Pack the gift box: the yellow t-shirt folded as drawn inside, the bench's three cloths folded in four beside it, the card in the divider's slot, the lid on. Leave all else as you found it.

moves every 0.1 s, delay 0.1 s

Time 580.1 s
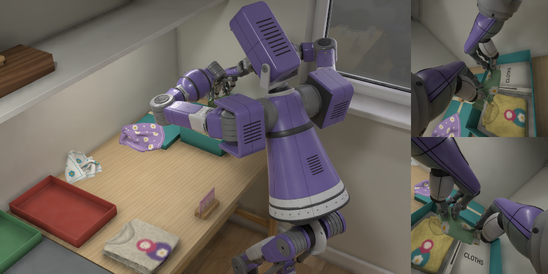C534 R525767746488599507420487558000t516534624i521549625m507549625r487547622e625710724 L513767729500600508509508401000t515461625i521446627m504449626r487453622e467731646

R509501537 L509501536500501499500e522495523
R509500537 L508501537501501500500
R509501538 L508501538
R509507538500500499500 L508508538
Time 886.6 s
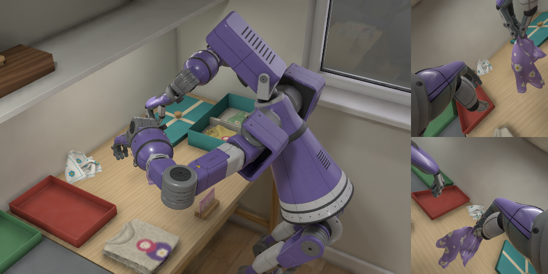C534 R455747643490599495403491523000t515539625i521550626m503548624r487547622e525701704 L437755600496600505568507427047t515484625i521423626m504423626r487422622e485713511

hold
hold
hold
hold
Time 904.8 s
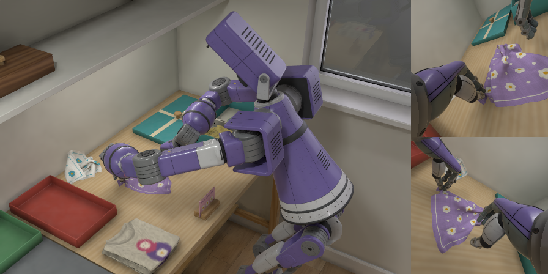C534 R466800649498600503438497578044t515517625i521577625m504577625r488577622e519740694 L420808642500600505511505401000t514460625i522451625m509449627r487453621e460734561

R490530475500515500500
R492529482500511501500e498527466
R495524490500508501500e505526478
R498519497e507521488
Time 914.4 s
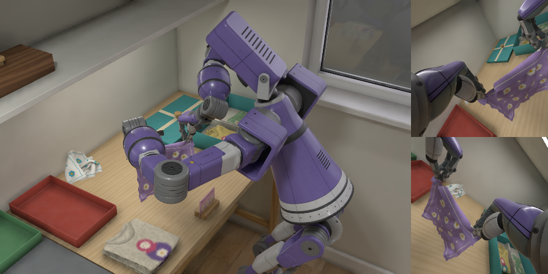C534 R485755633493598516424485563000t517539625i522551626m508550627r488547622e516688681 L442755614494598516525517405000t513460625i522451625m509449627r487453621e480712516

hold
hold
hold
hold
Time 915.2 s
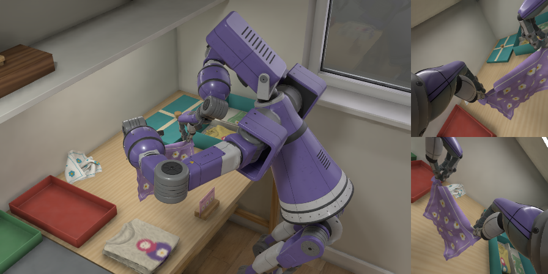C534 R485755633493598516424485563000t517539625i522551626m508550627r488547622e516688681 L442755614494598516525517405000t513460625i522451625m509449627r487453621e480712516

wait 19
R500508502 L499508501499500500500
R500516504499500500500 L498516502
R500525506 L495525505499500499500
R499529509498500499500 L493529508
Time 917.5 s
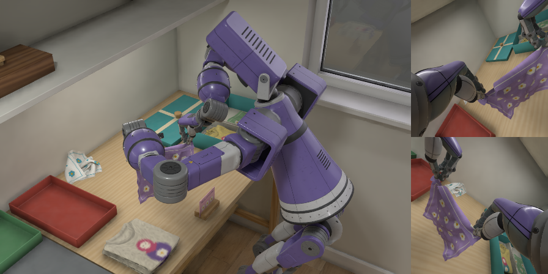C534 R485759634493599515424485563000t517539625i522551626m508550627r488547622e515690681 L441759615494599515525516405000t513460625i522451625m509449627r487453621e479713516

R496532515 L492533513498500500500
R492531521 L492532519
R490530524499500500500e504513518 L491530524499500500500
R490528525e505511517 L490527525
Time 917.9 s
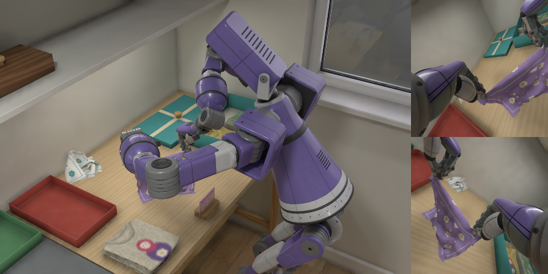C534 R483772641495599514424487564000t517539625i522551626m508550627r488547622e514698686 L438772621495599513525514404000t513460625i522451625m509449627r487453621e474714523

R489526526 L489526526500499500500e482502529
R489525527 L489525527e483503531
R488523529e509516521 L488523530e484505533
R487522530e512523524 L488523530e485508534
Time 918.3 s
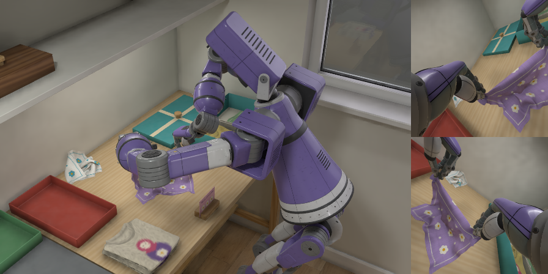C534 R478783652495599513424487564000t517539625i522551626m508550627r488547622e517703693 L433783632495599513525514404000t513460625i522451625m509449627r487453621e466716535

R488522530e512521523 L488522529
R488522530 L487521529
R488520530 L487520529501500501500
R487520530501500501500 L487519531
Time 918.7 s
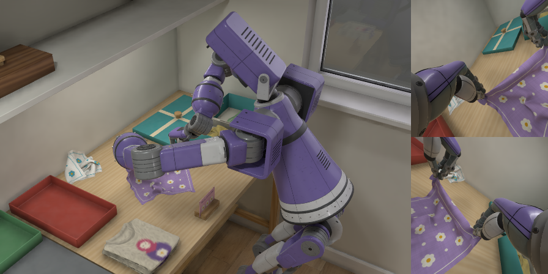C534 R473793664495599513424488564000t517539625i522551626m508550627r488547622e521711702 L428792645495599513525514404000t513460625i522451625m509449627r487453621e460720549

R487519531 L487519531501500501500
R487518531e508507509 L486518531
R487517532501500501500 L486518531501500501500
R487516532e510513511 L486516532502500501500
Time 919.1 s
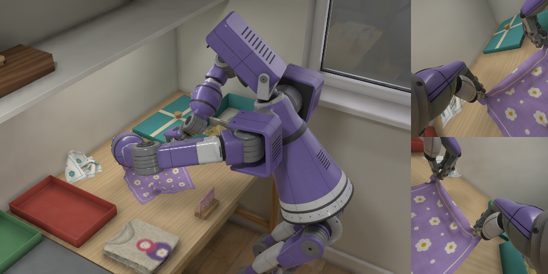C534 R468800678494599514424486564000t517539625i522551626m508550627r488547622e525715707 L422800658495599514525515404000t513460625i522451625m508449627r487453621e458727563

R488515530e512518512 L487515530
R489513527501500500500e510515509 L488512527
R491508521e506508505 L491509521
R494507515e503504503 L494508515501499501500
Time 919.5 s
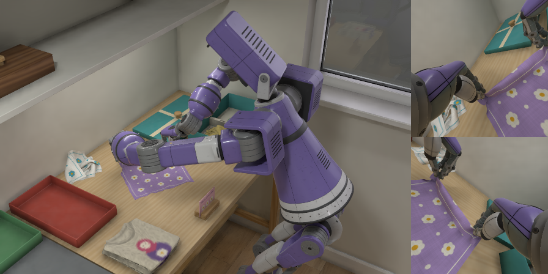C534 R463806690494599516424485563000t517539625i522551626m508550627r488547622e529720711 L417806670494599515525516404000t513460625i522451625m508449627r487453621e460736578

R497503508 L496503507
R498500503500500501500
hold
hold
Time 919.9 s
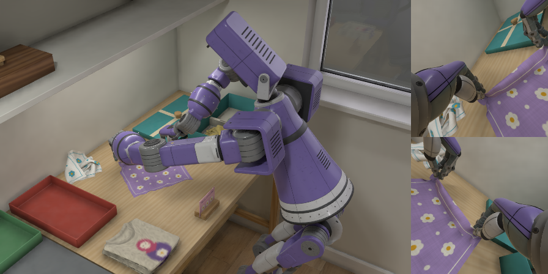C534 R461807693494599516424485563000t517539625i522551626m508550627r488547622e530721712 L416807673493598516525517405000t513460625i522451625m508449627r487453621e462739583

hold
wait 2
R502495497 L501495497
R504490493499499500500 L503490493499500499500
R506486489498499499500 L506485488498499499500
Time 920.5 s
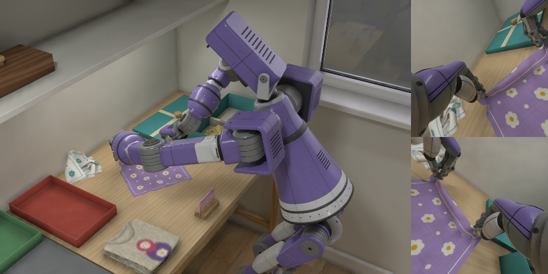C534 R462806692493599516424485563000t517539625i522551626m508550627r488547622e530721712 L416806672493599516525517405000t513460625i522451625m508449627r487453621e461738582

R507484486498499499500 L508484484498499499500
R509485483498498499500 L509485480498499499500e493475479
R510488480498498499500 L510488477497498499500e495475477
R510491479498498499500 L512490476497498498500e497479476
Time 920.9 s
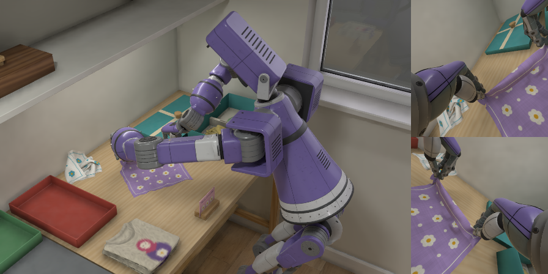C534 R465800685494599512422488562000t517539625i522551626m508550627r488547622e531718713 L420800665494599513527514405000t513460625i522451625m508449627r487453621e459730575

R510493477498498499500 L513493474498498498500e499483473
R511497476498499498500 L512497474498499498500e500487476
R511501476498499498500 L512502475
R512508476497500499500e491506491 L512508476497500499500
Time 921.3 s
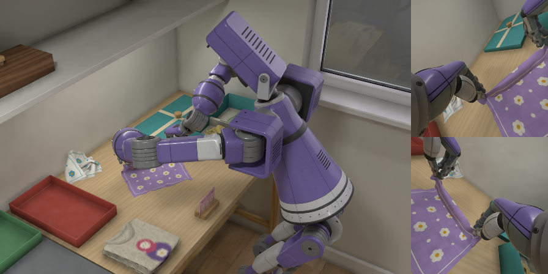C534 R470798676496599510421491561000t517539625i522551626m508550627r488547622e530716711 L425797654496599510530510405000t513460625i522451625m508449627r487453621e458722564

R512513476497500499500e490508490 L512512476497500499500
R511516478498500499500 L511515478497500499500
R510517481498500498500 L510517481498500498500
R508518484498500499500 L509518485498500498500
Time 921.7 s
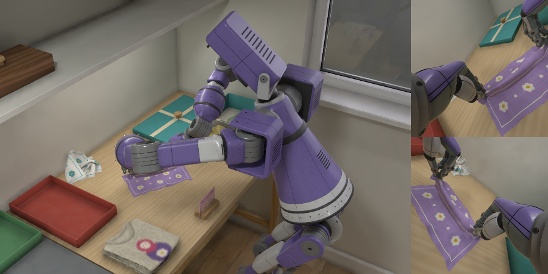C534 R475803666497600506421494561000t517539625i522551626m508550627r488547622e526719708 L430803644497600506530507405000t513460624i522451625m508449627r487453621e459721557

R506518487498500499500 L507518487498500499500
R505516491498500499500 L505516491498500499500
R503512494 L503512494
L502507497499500500500
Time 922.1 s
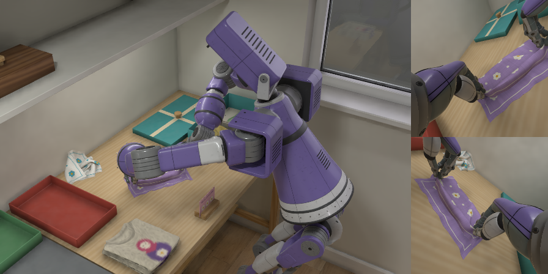C534 R477810661499600504421497561000t517539625i522551626m508550627r488547622e524726705 L432810639499600504530504405000t513460624i522451625m508449627r487453621e460724554

R501502499
hold
hold
L499500500
hold
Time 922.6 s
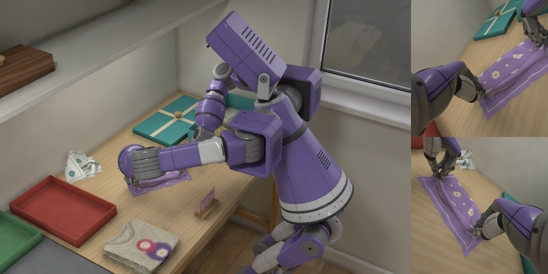C534 R477811661499600503421497561000t517539625i522551626m508550627r488547622e524727705 L433811639499600503530503405000t513460624i522451625m508449627r487453621e460725554

hold
R499496501498500499500 L500497501498500499500
R499492501495500498500e504491506 L500493501495500498500
R499489500492500496500e507489509 L500489501492500496500
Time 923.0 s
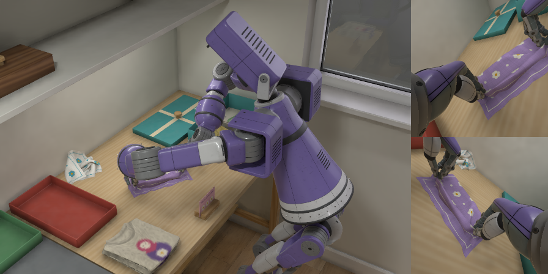C534 R477811661499600503421497561000t517539625i522551626m508550627r488547622e524727705 L433811639499600503530503405000t513460624i522451625m508449627r487453621e459725554

R499489500490500495500e510489512 L501488501490500495500
R498491499488500495500 L502490500489500495500
R499496498488500495500 L503496499488500495500
R499499497489500495500 L503499499489500494500
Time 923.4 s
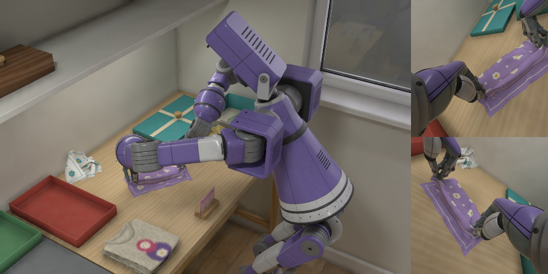C534 R477807660505599489421511561000t517539625i522551626m508550627r488547622e528723709 L433806638505599489530488405000t513460624i522451625m509449627r487453621e458721558

R499500496490500495500 L503500498489500495500e498496518
R500500496491500496500 L503500497491500496500
R500500496494500497500 L502500498494500497500
hold
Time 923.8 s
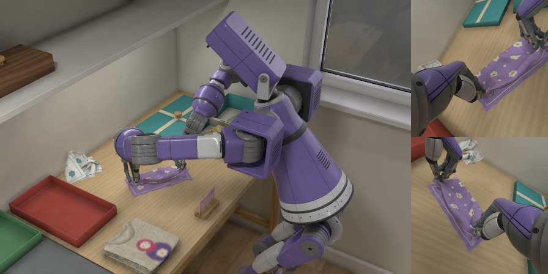C534 R477806658512596475422525558000t517539625i522551626m508550627r488547622e531723712 L435806637512596474528472408000t513459624i522451625m509449627r487453621e458719565

hold
R500500500499500500500 L500500500
hold
hold
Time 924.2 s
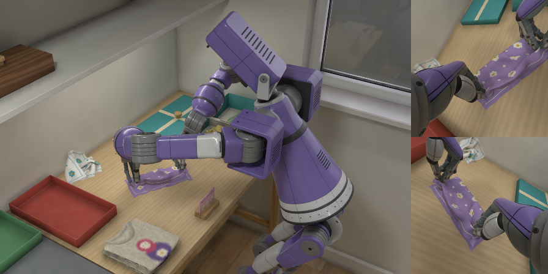C534 R477806657513595472423528557000t517539625i522551626m508550627r488547622e531723713 L435806637514595472528469409000t513459624i522451625m509449627r487453621e458719566

hold
R500502501501500500500 L499502500501500501500
R500505502503500501500 L499505501502500501500
R500508503504500502500 L499508502503500502500
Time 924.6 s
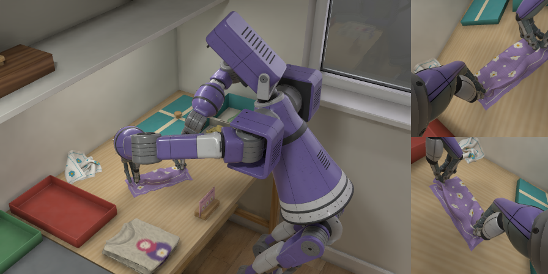C534 R477806657513595472423528557000t517539625i522551626m508550627r488547622e531723713 L435806637513595473528470409000t513459624i522451625m509449627r487453621e458719566

R500510504504500502500 L497510503504500502500
R500511505506500503500 L497511504506500503500
R499511505507500503500e494504494 L496511504507500503500
R499510505508500503500e493503493 L496510504508500504500
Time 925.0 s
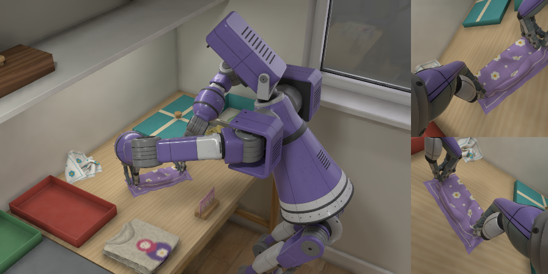C534 R477811660510597480422520559000t517539625i522551626m508550627r488547622e530726712 L434811639510597480529478407000t513460624i522452625m509449627r487453621e458722565

R499510506508500504500e495503495 L497510504508500504500
R500508504506500503500e496505495 L498507503506500503500
R500505503504500502500 L499505502504500502500
R500502502502500501500 L499503501
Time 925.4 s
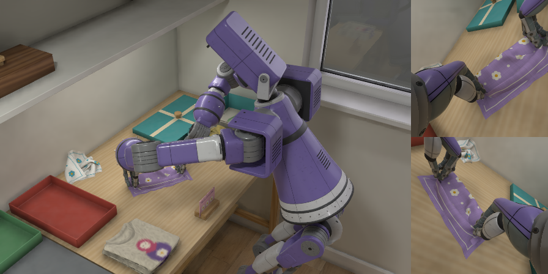C534 R476814662506599489421511560000t517539625i522551626m508550627r488547622e528727709 L432814640506599488529487405000t513460624i522452625m509449627r487453621e458725563

hold
L500500500501500500500
hold
L500501500
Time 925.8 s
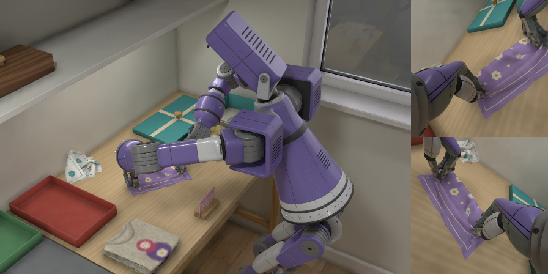C534 R476815662505599490421510561000t517539625i522551626m508550627r488547622e528728709 L432814640505599491530490405000t513460624i522452625m509449627r487453621e458726562

hold
Rt502532484 Lt506467484r500499500
R500500499501500500500t500521490i498490495m496495495r499507501 Lt505479491i498509496m496505496r499493501
Rt498498498i499509500m497510499r499521502 L500500499t503503499i499490501m496491499r499484501
R501500498501500501500t498481500i499519500m498523499r499523501 L500500498501500501500t502520500i500479501m498478500r499477500
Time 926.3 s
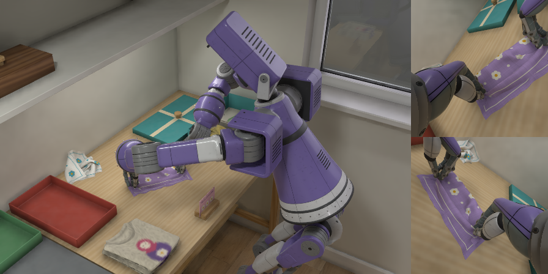C534 R476815662505599491421509561000t517539624i522551626m507550627r488548622e528728709 L432814641505599491530490405000t512460624i522451625m507449627r487451622e458726562

R501500498501500501500t499477501i500522500m499521501r500521500 L500500498502500501500t503523500i500475499m499482499r501483500
R501500498502500501500m499514499r501510498 L501500499t501519500i500482499m499487499r502491499
Rt500493500m499506499 L501500498501500500500t501507500m499494499r501493500
R500500499t500499500i500501500 L501500498501500501500t500501500i500498500r500495500e500496498
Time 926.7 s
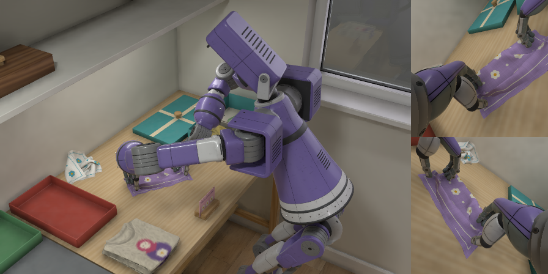C534 R477815661503600493421507561039t515519624i521574626m504573625r487574622e527728708 L433814640504600493529492405039t515481624i521426625m504428625r488429622e459726561

R501500499501500501500 L500500498502500501500
R501500498502500501500 L500499499
R501500498 L501500498501500500500
hold
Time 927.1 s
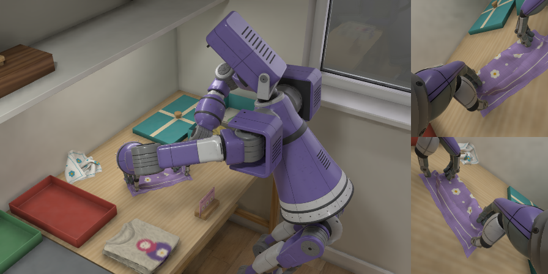C534 R477815661502600495421505561040t515519624i521574626m504575625r488575622e526729707 L433814639503600495530494405041t515481624i521425625m504425625r487425622e459725559

hold
hold
R500489499502500501500 L500489499502500501500
R501478498503499502500 L500479499503499502500
R501472498503496502500e499480502 L502472498504496502500
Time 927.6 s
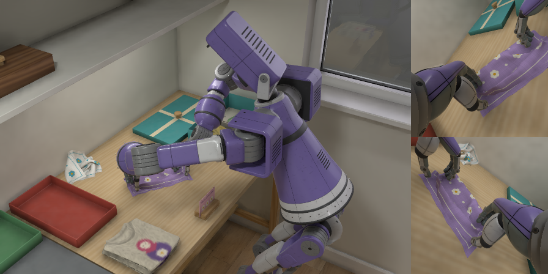C534 R477815661502600495421505561040t515519624i521574626m504575625r488575622e526728707 L433814639503600495529495405041t515481624i521425625m504425625r487425622e459725558

R501472500503492502500e503477506 L504472498503493502500
R501474503503488502500e507478508 L507474498502490501500
R500477505501485501500e514479514 L510477500501488500500
R501481508500484501500e517480515 L513481501501486500500
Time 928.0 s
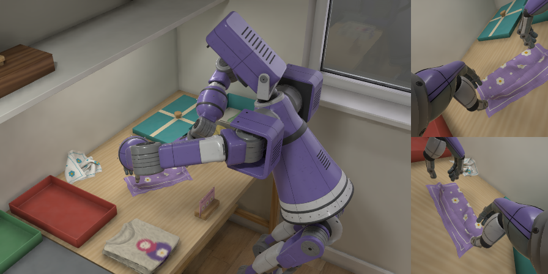C534 R477802661499600501415498552040t515519624i521574626m504575625r488575622e527719709 L434802638499600500538501408041t515481624i521425625m504425625r487425622e460719552

R501483510500484501500 L515483501501486501500
R501485514501484501500 L519485502502486501500
R500487516501484501500 L522487503502486501500
R500490519500484501500 L526491504501486500500e499502503
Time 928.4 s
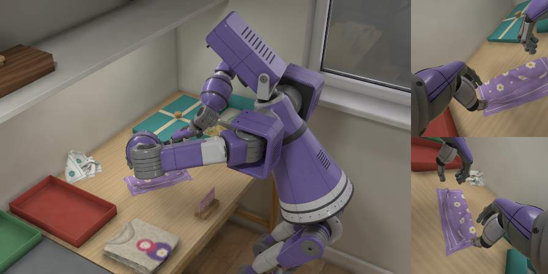C534 R477794665497600501405497531040t515519624i521574626m504575625r488575622e535712716 L440794639498600502556503417041t515481624i521425625m504425625r487425622e461719547

R500493520500485501500 L526493504501487500500
R500496518500488501500 L523496504501490501500
R500498513500492501500 L516499503500493500500
R499499506500496501500 L508500501500497500500
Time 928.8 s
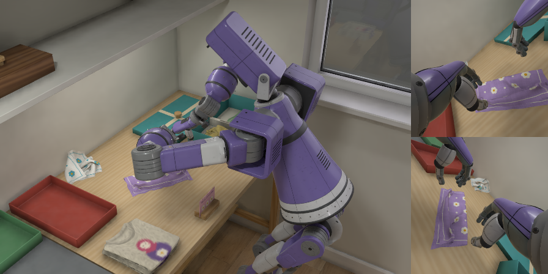C534 R477791673495600501401495511040t515519624i521574626m504575625r488575622e545708722 L451791641496600504570505428041t515481624i521425625m504425625r487425622e460721549

L503500500500499500500
R500501500
hold
hold
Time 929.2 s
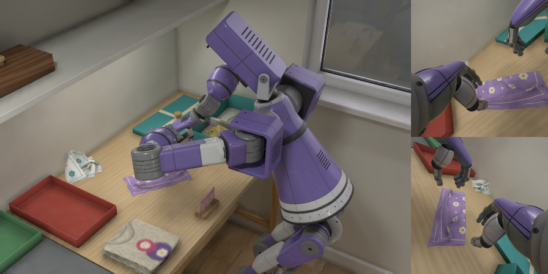C534 R477791674494600501400494507040t515519624i521574626m504575625r488575622e547708723 L453791641496600504572505431041t515481624i521425625m504425625r487425622e460721550

hold
R500501497500503500500 L497502500500502500500
R500502494500507500500 L494503501500504500500
R500505491500511500500 L491505501500505500500
R500506490500514499500 L489506501500506500500
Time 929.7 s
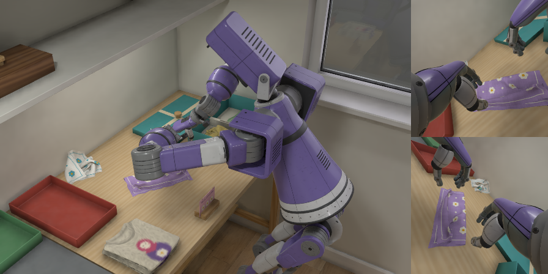C534 R477791674494600501401494510040t515519624i521574626m504575625r488575622e546709722 L452791641496600504570505429041t515481624i521425625m504425625r487425622e460721550

R500507489500515499500 L488507500499508499500
R500508489500516500500 L487508500500509499500
R500509490500516500500 L488508501500508500500
R500510490500516500500 L490509501500508500500
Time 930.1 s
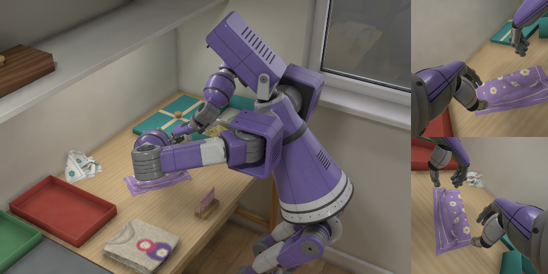C534 R477794670496600502405495530040t515519624i521574626m504575625r488575622e539714718 L448794641497600503563504422041t515481624i521425625m504425625r487425622e460721549

R500510491500516500500 L491509501500508500500
R499510492500516500500e482512485 L491510501500508500500
R500511492500516500500e482513483 L491511501500508500500
R500512493500516500500e484513484 L492511501500508500500
